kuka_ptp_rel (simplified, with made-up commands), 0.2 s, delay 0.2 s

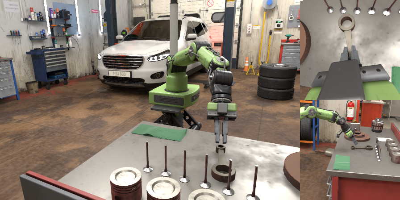R joints 49 67 -4 49 14 29 15, 399 -566 59, 15 -59 -80, -97 -26 0, 12. Torso joints 228. Camera 518 -1287 410, -45 85 -29, 89 46 -3

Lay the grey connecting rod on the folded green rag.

PTP_REL {A1 -0.27, A2 0.98, A3 0.11, A4 0.28, A5 0.01, A6 0.59, A7 0.15}
GRIP(47.7)
